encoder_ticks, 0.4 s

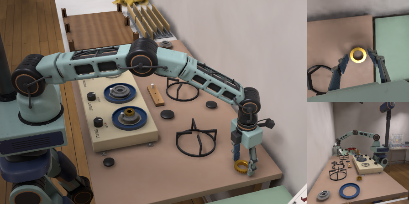R joints 22 71 0 47 4 57 -34, 687 -246 29, 10 2 -99, 18 -98 0, 73. Torso joints 398. Base. Camera 125 -1054 966, 22 78 -59, 96 -27 0
2296,2851,2046,2585,2096,2699,1656,73,398,0,0,2048

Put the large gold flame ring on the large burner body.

2296,2851,2046,2585,2096,2699,1656,33,398,0,0,2048
